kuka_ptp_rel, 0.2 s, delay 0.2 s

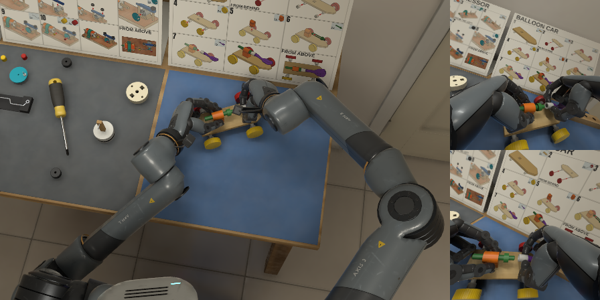R joints 94 47 -104 80 -81 29 -131, 626 11 50, -14 33 -93, 98 17 -9, 2, tips 17 32 107, 25 57 109, 6 45 64, -14 43 56. L joints 5 21 -30 118 -4 -51 94, 588 71 53, 42 -70 -58, -86 -50 -1, 13, tips 19 -30 123, 25 -60 125, 6 -60 124, -14 -43 56. Torso joints 589. Camera 51 -93 1289, 35 9 -93, 25 -97 0

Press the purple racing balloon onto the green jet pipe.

R: PTP_REL {A1 3.34, A2 -1.61, A3 -2.78, A4 0.81, A5 -4.32, A6 0.43, A7 4.75}
R: GRIP(0.0)
L: PTP_REL {A1 0.09, A2 -0.11, A3 -0.10, A4 -0.15, A5 -0.14, A6 -0.03, A7 0.03}
L: GRIP(0.4)
